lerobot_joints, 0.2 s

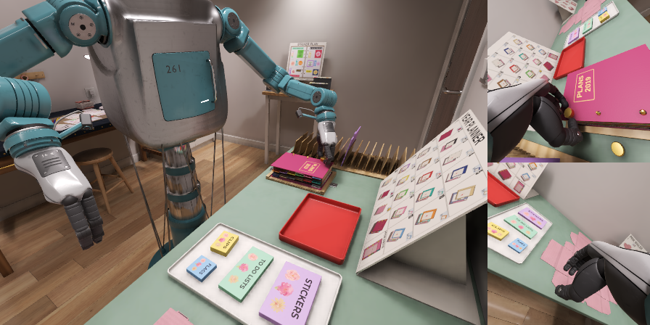R joints -16 64 10 123 46 -60 29, 396 -404 163, 0 0 -100, 100 0 0, 33, tips 15 23 124, 21 71 125, 4 71 125. L joints 20 47 -29 92 64 -53 -28, 462 293 52, 0 1 -100, -73 68 1, 16, tips 17 -25 107, 17 -69 108, 6 -43 72. Torso joints 387. Base. Camera 794 -447 427, -63 64 -44, 72 69 -2
{"right_j1.pos": -16.0, "right_j2.pos": 63.8, "right_j3.pos": 9.5, "right_j4.pos": 122.5, "right_j5.pos": 45.7, "right_j6.pos": -59.9, "right_j7.pos": 29.0, "right_grip.pos": 35, "right_thumb_x.pos": 15.2, "right_thumb_y.pos": 22.7, "right_thumb_z.pos": 124.4, "right_index_x.pos": 20.8, "right_index_y.pos": 70.7, "right_index_z.pos": 125.5, "right_middle_x.pos": 4.4, "right_middle_y.pos": 71.4, "right_middle_z.pos": 125.5, "left_j1.pos": 20.4, "left_j2.pos": 46.8, "left_j3.pos": -28.8, "left_j4.pos": 92.1, "left_j5.pos": 64.5, "left_j6.pos": -52.9, "left_j7.pos": -28.2, "left_grip.pos": 17, "left_thumb_x.pos": 17.2, "left_thumb_y.pos": -25.0, "left_thumb_z.pos": 106.6, "left_index_x.pos": 17.1, "left_index_y.pos": -68.6, "left_index_z.pos": 107.9, "left_middle_x.pos": 6.0, "left_middle_y.pos": -43.2, "left_middle_z.pos": 72.4, "t1.pos": 387.0, "forward.pos": 0.0, "left.pos": 0.0, "turn_left.pos": 0.0}

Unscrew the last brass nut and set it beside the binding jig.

{"right_j1.pos": -15.9, "right_j2.pos": 63.8, "right_j3.pos": 9.5, "right_j4.pos": 122.5, "right_j5.pos": 45.7, "right_j6.pos": -59.9, "right_j7.pos": 29.0, "right_grip.pos": 35, "right_thumb_x.pos": 15.4, "right_thumb_y.pos": 22.3, "right_thumb_z.pos": 124.3, "right_index_x.pos": 20.8, "right_index_y.pos": 70.9, "right_index_z.pos": 125.5, "right_middle_x.pos": 4.4, "right_middle_y.pos": 71.6, "right_middle_z.pos": 125.5, "left_j1.pos": 30.7, "left_j2.pos": 44.5, "left_j3.pos": -33.7, "left_j4.pos": 78.5, "left_j5.pos": 83.0, "left_j6.pos": -64.6, "left_j7.pos": -63.2, "left_grip.pos": 17, "left_thumb_x.pos": 17.1, "left_thumb_y.pos": -25.3, "left_thumb_z.pos": 106.6, "left_index_x.pos": 17.2, "left_index_y.pos": -68.8, "left_index_z.pos": 108.1, "left_middle_x.pos": 6.5, "left_middle_y.pos": -44.0, "left_middle_z.pos": 74.2, "t1.pos": 387.0, "forward.pos": 0.0, "left.pos": 0.0, "turn_left.pos": 0.0}
